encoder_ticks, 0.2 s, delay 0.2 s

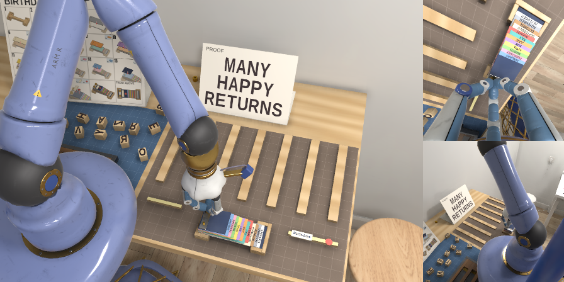R joints -10 39 -54 140 67 34 67, 289 -178 70, -1 0 -100, -97 -23 1, 0, tips 0 -8 147, 6 3 145, -7 4 146. Torso joints 578. Base. Camera -47 -514 896, 46 42 -78, 60 -80 -7
1929,2497,1439,3644,2814,2429,2810,0,0,-8,147,6,3,145,-7,4,146,578,0,0,2048

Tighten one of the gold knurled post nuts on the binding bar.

1875,2561,1376,3645,2887,2490,3350,0,0,-6,146,5,3,145,-4,2,145,577,0,0,2048
